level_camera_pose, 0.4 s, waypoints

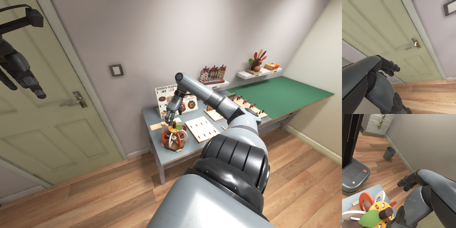R 25 477 520, 0 100 1, -65 0 -76, 95, tips 17 -9 123, 29 102 125, 6 103 125, -13 40 66. L -390 155 294, 0 100 0, 81 0 -59, 96, tips 17 13 122, 29 -106 123, 6 -107 125, -18 -107 121. Camera 726, 0 65 76, 100 0 0
R506619380500600501435500424095t500500500i500500500m500500500r500500500 L403539324500600500581500441096t500500500i500500500m500500500r500500500

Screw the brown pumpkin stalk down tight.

R509599374500600500435500424095
